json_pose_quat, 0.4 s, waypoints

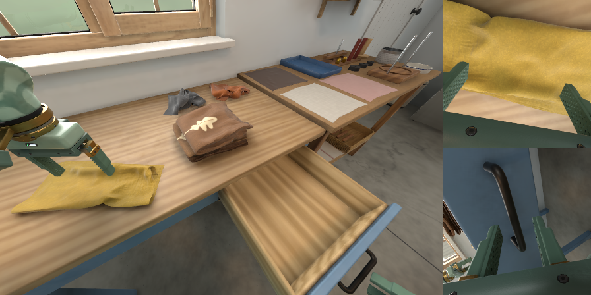R 306 -322 694, 61 66 -44, -37 -26 -89, 38. L 436 348 848, 0 0 -100, -11 99 0, 110. Base. Head 6 46. Camera 268 8 1130, 69 7 -72, 10 -100 0
{"right": {"position": [0.306, -0.322, 0.694], "rotation": [0.501, -0.774, 0.349, -0.171], "gripper": 0.038}, "left": {"position": [0.436, 0.348, 0.848], "rotation": [0.001, 0.056, -0.998, 0.000], "gripper": 0.110}, "base": [0.000, 0.000, 0.000], "head": [0.100, 0.799]}

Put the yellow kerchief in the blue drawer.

{"right": {"position": [0.287, -0.344, 0.727], "rotation": [0.500, -0.775, 0.347, -0.169], "gripper": 0.044}, "left": {"position": [0.431, 0.350, 0.817], "rotation": [-0.002, 0.057, -0.998, 0.000]}, "head": [0.101, 0.797]}
